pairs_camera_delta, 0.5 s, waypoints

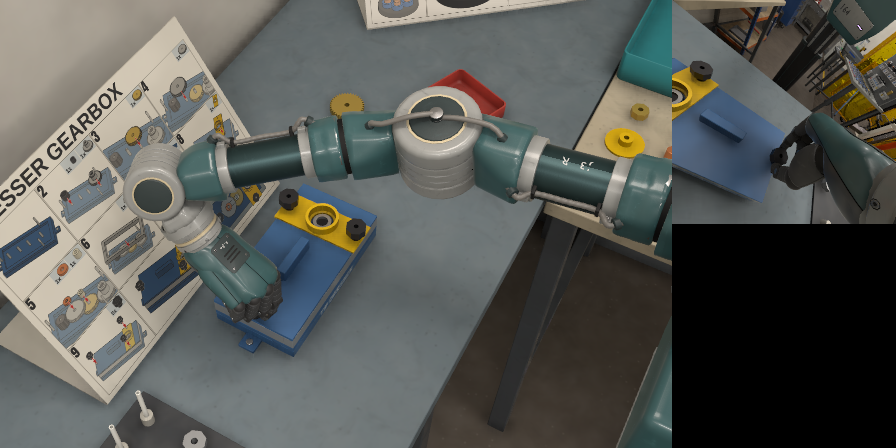R -106 105 1141, 0 62 79, 86 41 -32, 12, tips 16 28 124, 15 64 126, 7 45 63, -10 43 56, -22 42 51. Base. Camera 1043, 0 -61 -79

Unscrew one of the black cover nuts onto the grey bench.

position x=+0 y=+1 z=+0 rotation rx=+0.3 ry=+17.8 rz=+22.6 grip=+4 thumb thumb_x=+1 thumb_y=-3 thumb_z=+0 index index_x=+0 index_y=+3 index_z=+0 middle middle_x=+0 middle_y=+0 middle_z=+0 ring ring_x=+0 ring_y=+0 ring_z=+0 little little_x=+0 little_y=+0 little_z=+0 | base forward=+0 left=+0 turn_left=+0.0
